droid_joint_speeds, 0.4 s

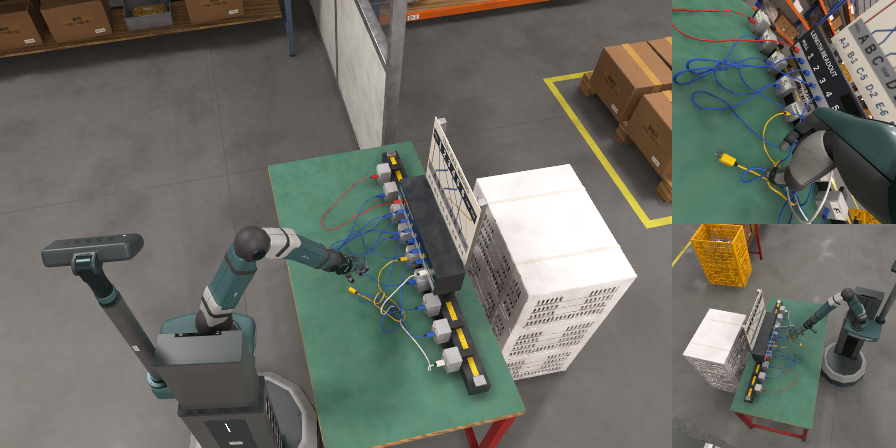R joints 63 24 120 -3 -17, 305 -464 131, -14 -12 -98, 65 -76 0, 17, tips 15 24 124, 15 70 125, 6 43 74. Torso joints 628. Base. Camera -770 -373 1874, 60 -1 -80, -4 -100 -2

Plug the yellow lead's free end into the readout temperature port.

[0.00, 0.00, 0.00, 0.00, 0.00, 0.82, 0.000, 0.000, 0.000, 0.000, 0.000, 0.000, 0.000, 0.000, 0.000, 0.000, -0.145, 0.000, 0.000]
